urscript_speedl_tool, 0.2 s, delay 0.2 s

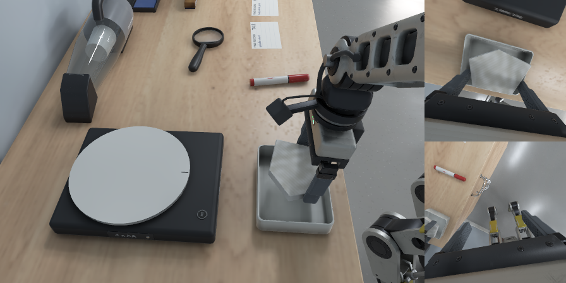R 367 303 657, 0 100 0, 77 0 64, 110. L 139 483 366, -14 99 1, 6 0 100, 103. Camera 554, -3 75 66, 100 3 0

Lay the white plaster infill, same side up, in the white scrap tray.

speedl(in_tool([0.000, 0.000, 0.000, 0.00, 0.00, 0.00]), a=5) # right
rq_move(0) # right
speedl(in_tool([-0.002, -0.005, 0.024, 0.00, 0.00, -0.02]), a=5) # left
rq_move(49) # left
